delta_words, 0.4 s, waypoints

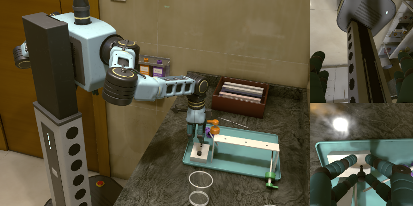R 165 761 1048, 8 100 -3, 28 0 96, 11, tips 19 -14 131, 19 14 131, -19 13 130, -19 -13 130. L -354 853 1557, -3 83 -56, 96 -12 -24, 112, tips 19 66 131, 19 -66 131, -19 -66 131, -19 66 131. Base. Camera 1644, 1 51 86, 100 -1 0

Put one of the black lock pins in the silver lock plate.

R left 2 up 117 away 9 ccw 2 tipleft 1 close 1t500500500i500500500m500478488r500523488 L right 0 tipaway 0 B500500500
